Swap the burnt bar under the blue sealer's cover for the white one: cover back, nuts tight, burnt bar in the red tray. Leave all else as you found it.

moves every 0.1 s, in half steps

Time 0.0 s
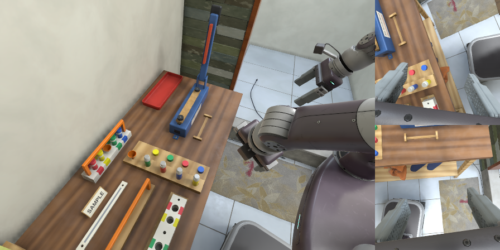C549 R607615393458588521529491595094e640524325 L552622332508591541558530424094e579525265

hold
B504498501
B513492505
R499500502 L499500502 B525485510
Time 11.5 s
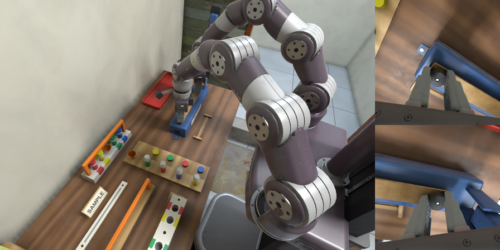C549 R526665451503600507488493599026e562556416 L506666401500600500489500599025e533565354

R501498496499394492500 L501498496500394500500
R501498496499388492500 L502498497500388500500
R501498496497388490500 L502498497498386499500
R501498496495388489500 L502498497498386499500
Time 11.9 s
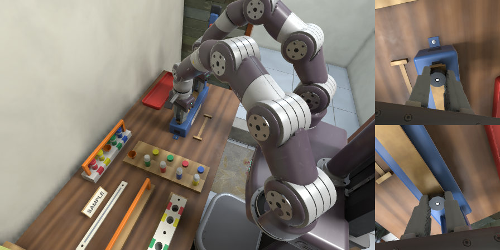C549 R526665451503600508420498560025e562556416 L506666401500600500420500560025e534565354

R501498496495386489500 L501498496500386500500
R501496496497386490500 L500498497500388500500
R501496496497388490500 L500498497500388500500
R501496496497390488500 L500498497501388498500
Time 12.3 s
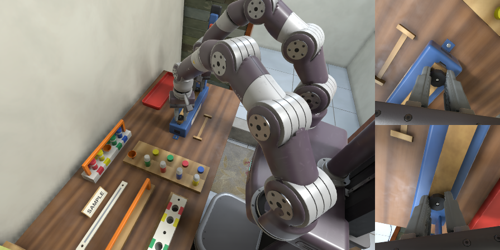C549 R526665451501600509402503481025e562556416 L507666401500600500402500481025e534565354

R501496496498388486500 L500498497501388498500
R502496497498386486500 L500498497500388500500
R502496497498388486500 L500498497500388500500
R502496497498388486500 L498498496500386500500
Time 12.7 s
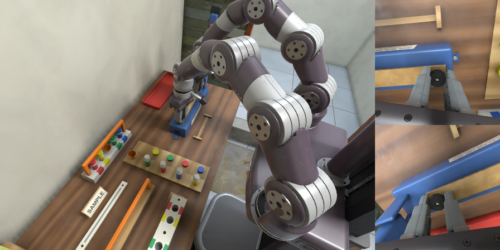C549 R526665451501600507440506420025e562556417 L507666401500600500439500420025e534565354

R502496497499388487500 L498498496500388500500
R501496496501388488500 L498498496500388500500
R501496496501388488500 L498498496500388500500
R501496496501390488500 L496498495500390500500
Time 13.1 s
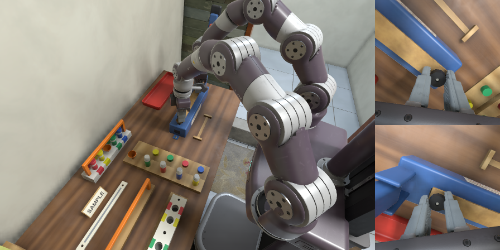C549 R526665451503600507518506402025e562556417 L507666401500600500518500402025e534565354

R501496496500408493500 L496498495500406500500
R501496496501430496500 L498498493500430500500
R501496496501460496500 L498498493499460502500
hold
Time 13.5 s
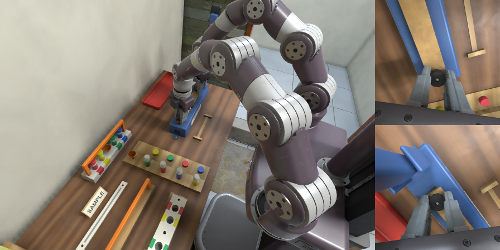C549 R526665451504600508566504425025e562556416 L507666401501600500566500425025e534565354

R501496496500498500500
hold
hold
R501496496500504500512 L498498493499504502512
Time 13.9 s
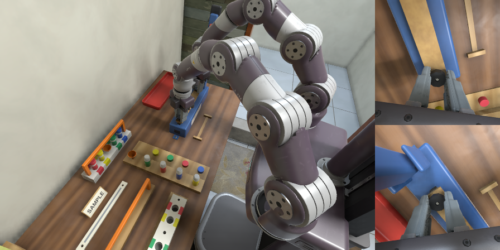C549 R526665451504600508566504425030e561556416 L507666401500600500566500425025e534565353

R501496496502512501500 L498498493499512502500
R500498497501548506500 L498498493500548500500
R501498498501586508500 L501498498500586500500
R503498500503606510500 L503498500502606501500
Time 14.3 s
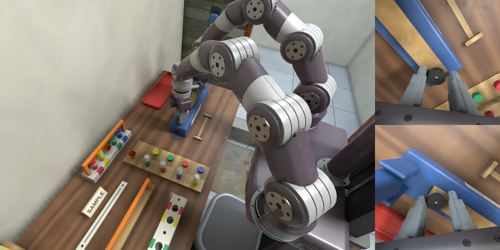C549 R526665450503600508537506407037e562556416 L506666401500600500537500407037e533565353

R503498500504610508500 L501498498502610501500
R501498498504612508500 L501498496500612500500
R500498497503612510500 L500498497500614500500
R500498497505612511500 L501498498500614500500
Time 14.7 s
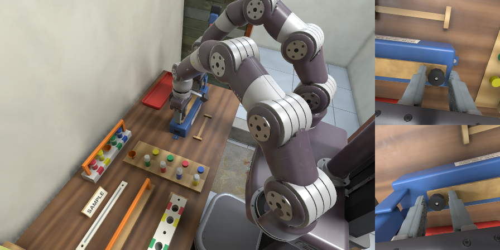C549 R526665451503600508448509415037e562556416 L506666401501600500448500415037e533565353

R501498498503612510500 L501498498502612501500
R501496496503612510500 L501498498502612501500
R501496496503612510500 L500498497500612500500
R500498497503612510500 L501498496500612500500
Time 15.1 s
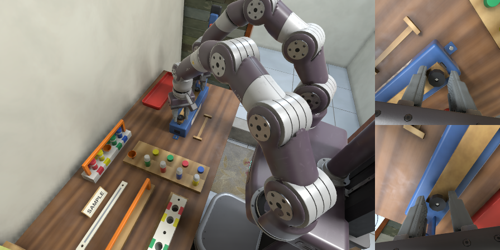C549 R526665451503600508402505482037e562556416 L506666401501600500402501481037e533565353

R501498498503612510500 L501498498502612501500
R501498498505610511500 L501498498502612501500
R501496498506612509500 L501496498502614501500
R501498498503612510500 L500496497500614500500
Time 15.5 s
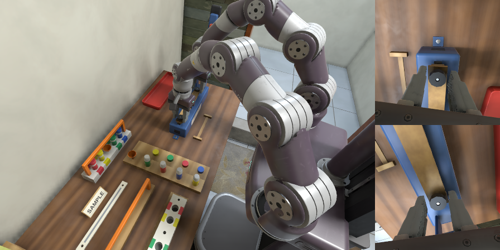C549 R526665451503600508420498560037e562556416 L507666401500600500420500560037e534565353

R500498497503612510500 L500498497500612500500
R501498498503612510500 L501500498502612501500
R501498498503608510500 L501498498502608501500
R501498498504592508500 L502498497502592501500
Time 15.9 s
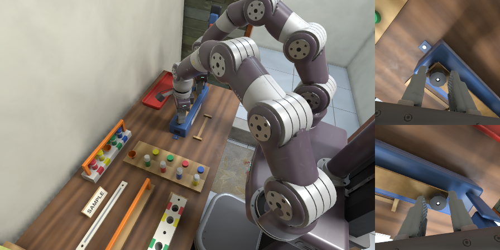C549 R527665451503600508487493599037e562557416 L506666401500600500488500599037e534565353

R500496497504570505463 L502498497500570500463
R500496497500536503500 L500498497500536500500
R501498496500502500500 L500498497500502500500
R501498496500456497500 L501498496500454500500
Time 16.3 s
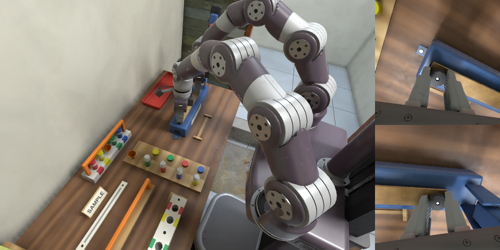C549 R526665451503600508509492599026e562557416 L507666401500600500510500600026e534565353

R501498496498414493500 L501498496500414500500
R501498496499392492500 L501498496500394500500
R501498496497386490500 L501498496500388500500
R501498496497386490500 L501498496500386500500
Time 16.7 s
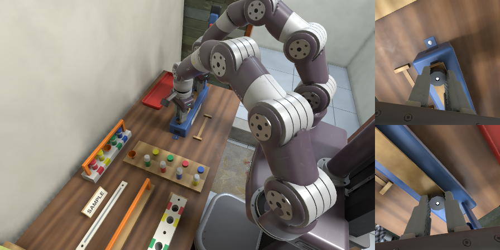C549 R526665451503600508434496575026e562557416 L507666401500600500434500575026e534565353

R501498496497386490500 L501498496498386499500
R501498496497388490500 L501498496498388499500
R501498496497388488500 L499498494498388499500
R502498497497388488500 L499498494498388499500
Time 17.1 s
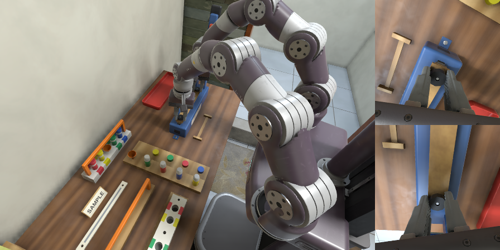C549 R526665451502600509400502501026e562556416 L507666401500600500400500502026e534565353

R502496497497386488500 L499498494498386499500
R502496497497388488500 L501498496500388497500
R502496497498388486500 L499498494501388498500
R501496496498388486500 L499498494501388498500
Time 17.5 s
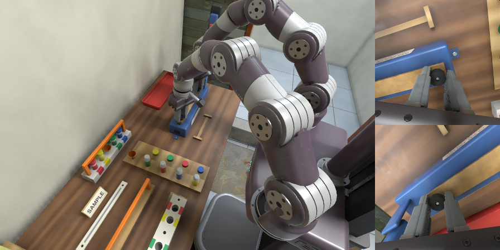C549 R526665451502600507432507427026e563556416 L507666401500600500431500427026e534565353

R501496496499388487500 L499498494501386498500
R501496496501388488500 L499498494501388498500
R501496496501388488500 L499498494501388498500
R501496496501388488500 L499498494501388498500
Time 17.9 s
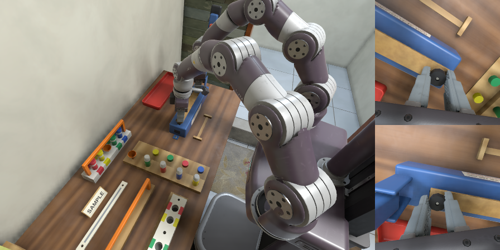C549 R526665451503600507508507401026e562556416 L507666401500600500508500400026e534565353

R501496496500392490500 L499498494501390498500
R501496496499408492500 L499498494500408500500
R501498496500428493512 L499498494500430500511
R501498496500462497500 L499498494500462500500
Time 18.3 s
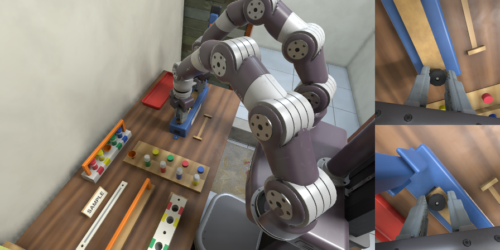C549 R526665451504600508564504423037e562556416 L506666401500600500563500423037e534565353

R501496496502498501500 L499498494500496500500
R501496498502546504500 L501498498500546500500
R501498498502584507500 L502498501500586500500
R500500500503604510500 L501498498500606500500
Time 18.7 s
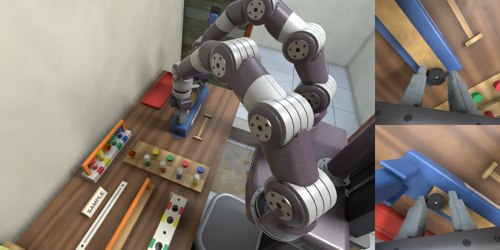C549 R526665451503600508528507404037e562556416 L506666401500600500528500404037e534565353

R500498500503612510500 L501498498502612501500
R501496498503612510500 L501498498502612501500
R502498497504612508500 L501498498500612500500
R501498496504610508500 L501498496500612500500
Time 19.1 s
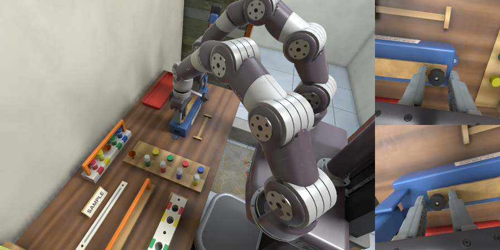C549 R527665451504600508448509415037e562557416 L507666401500600500448500415037e534565353

R500498497503610510500 L500498497500612500500
R501498498503612510500 L500498497502612501500
R501498498503612510500 L501498498502612501500
R501496498505612511500 L501498498500612500500
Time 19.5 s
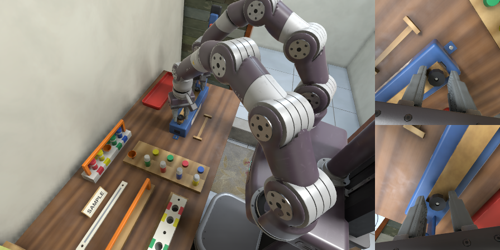C549 R526665451504600508402505481037e562557416 L506666401500600500402500481037e534565353

R501496498505612511500e496496502 L502498497500612500500e498506503
R501498496503614510500 L501498498502614501500
R500498497503612510500 L500498497502612501500
R502500497503612510500 L500498497499612502500
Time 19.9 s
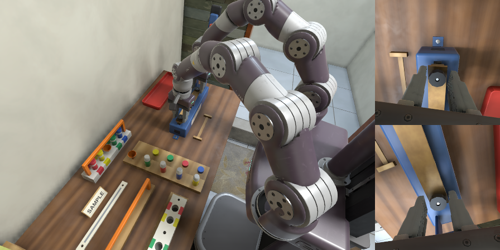C549 R526665451503600508420498560037e562556416 L506666401500600500420500560037e534565353

R501498498503612510500 L501498498500612500500
R501496498503612510500 L502498497502612501500
R500496497504608508500 L501498496502608501500
R500498497504592508500 L501498498500594500500
